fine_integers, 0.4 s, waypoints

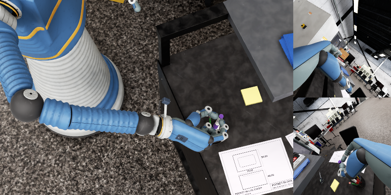R 934 -371 1225, 48 76 -44, 81 -58 -11, 0, tips 30 56 176, 33 91 179, 11 73 101, -19 70 90. L 566 -8 1434, 87 -48 -9, -48 -82 -31, 154, tips 26 17 196, 37 -167 199, 7 -168 200, -22 -169 194. Camera 941 -1048 2986, -16 36 -92, 96 29 -5
93434,-37118,122489,-20524,-9640,-11979,0,3034,5649,17634,3333,9059,17902,1084,7267,10107,-1932,6964,8985,56579,-799,143435,20507,-8785,20293,15360,2642,1728,19639,3710,-16703,19850,701,-16765,19956,-2208,-16858,19365

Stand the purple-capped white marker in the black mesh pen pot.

93309,-36849,116007,-20507,-9595,-12042,0,3130,6896,17081,3459,7908,17248,1086,7266,10035,-1932,6960,8996,56584,-865,143451,20480,-8783,20312,15360,2642,1727,19639,3710,-16703,19850,701,-16765,19956,-2208,-16857,19365
